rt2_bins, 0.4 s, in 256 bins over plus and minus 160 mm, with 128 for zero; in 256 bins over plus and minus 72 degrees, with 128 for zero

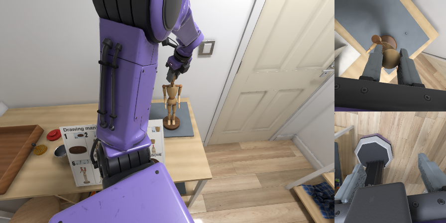R 435 -300 371, 0 0 -100, 0 -100 0, 94. L 374 559 356, -9 37 -93, 97 23 0, 29. Base. Head 62 47. Camera 88 71 722, 32 61 -73, 88 -47 0

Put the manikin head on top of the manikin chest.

0 128 128 128 128 128 128 0 128 128 118 128 128 128 255 128 128 128 128 128
